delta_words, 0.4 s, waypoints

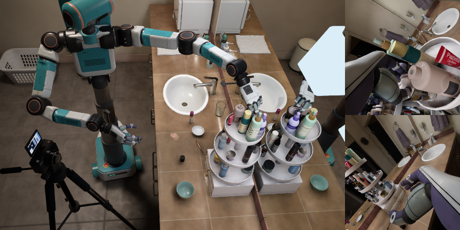R -138 1219 911, 88 29 37, 38 5 -92, 63, tips 15 8 122, 21 87 123, 4 87 123, -12 87 119, -27 88 105. L 423 1021 912, 41 91 -10, -22 21 95, 25, tips 15 -27 122, 24 -66 123, 6 -68 123, -9 -32 78, -18 -32 70. Camera 1602, 3 76 65, 100 -4 0

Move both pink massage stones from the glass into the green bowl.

R right 0 open 1t500499500i500500500m500500500r500500500l500500500 L right 0 close 13t500494500i500506499m500507500r500500500l501500500
